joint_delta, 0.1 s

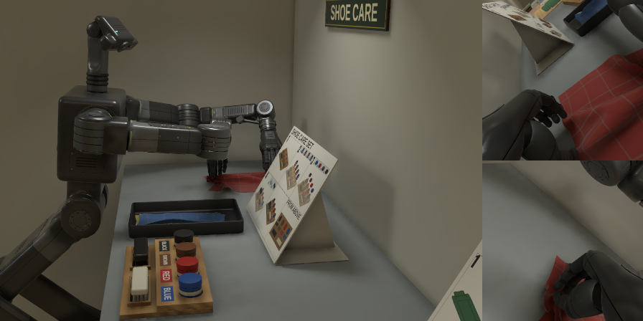R joints 88 -5 -93 78 90 -48 -11, 391 236 33, 0 2 -100, -4 100 2, 0, tips 16 41 123, 21 56 125, 3 54 125, -12 51 122, -28 53 110. L joints 77 36 -59 55 103 -86 -73, 590 238 51, 0 -2 -100, -3 100 -2, 49, tips 15 -15 125, 21 -79 126, 4 -79 125, -13 -79 122, -28 -81 109. Torso joints 235. Base. Camera 244 -1722 602, 12 96 -25, 99 -13 0

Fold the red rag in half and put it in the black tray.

Rt500499501i500499500m500500500r500500500l500500500 L493510502522501504511506t500505500i500495500m500495500r500495500l500495500 B500500500
